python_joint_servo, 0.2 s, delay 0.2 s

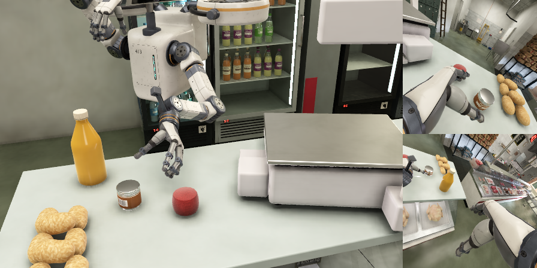R joints 148 9 -83 85 -70 101 -100, 319 55 350, 0 0 -100, 100 0 0, 96, tips 15 -12 123, 21 106 124, 4 106 125, -13 107 122, -28 104 102. L joints 32 43 -8 87 7 -57 111, 618 439 90, 87 -15 -46, -17 -99 0, 96, tips 15 12 123, 21 -105 125, 4 -107 125, -13 -107 121, -28 -104 102. Torso joints 830. Camera 1287 1037 603, -75 -49 -44, -53 85 -4
right.servo_j([2.587, 0.151, -1.450, 1.489, -1.213, 1.768, -1.746])
right.gripper.move(0.096)
right.move_thumb(0.015, -0.012, 0.123)
right.move_index(0.021, 0.106, 0.124)
right.move_middle(0.004, 0.106, 0.125)
right.move_ring(-0.013, 0.107, 0.122)
right.move_little(-0.028, 0.104, 0.102)
left.servo_j([0.554, 0.759, -0.133, 1.524, 0.114, -1.000, 1.933])
left.gripper.move(0.096)
left.move_thumb(0.015, 0.012, 0.123)
left.move_index(0.021, -0.105, 0.125)
left.move_middle(0.004, -0.107, 0.125)
left.move_ring(-0.013, -0.107, 0.121)
left.move_little(-0.028, -0.104, 0.102)
torso.move(0.830)

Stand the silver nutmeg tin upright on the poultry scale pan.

left.servo_j([0.693, 0.639, -0.206, 1.284, 0.017, -0.885, 1.924])
left.gripper.move(0.085)
left.move_thumb(0.015, 0.002, 0.125)
left.move_index(0.021, -0.100, 0.126)
left.move_middle(0.004, -0.098, 0.125)
left.move_ring(-0.013, -0.098, 0.122)
left.move_little(-0.028, -0.098, 0.105)
